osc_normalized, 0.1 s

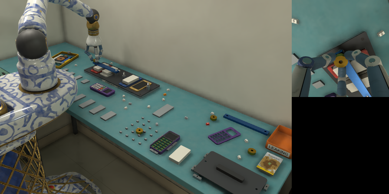R 548 227 863, -1 0 -100, 47 -88 0, 23, tips 0 -19 146, 19 7 146, -15 13 146. Base. Camera -449 -952 1516, 67 54 -51, 63 -77 2

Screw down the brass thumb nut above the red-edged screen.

[0.000, 0.000, 0.000, 0.000, 0.000, 0.000, 0.64, 0.000, -0.013, 0.005, 0.016, 0.010, 0.004, -0.010, 0.010, 0.004, 0.000, 0.000, 0.000]
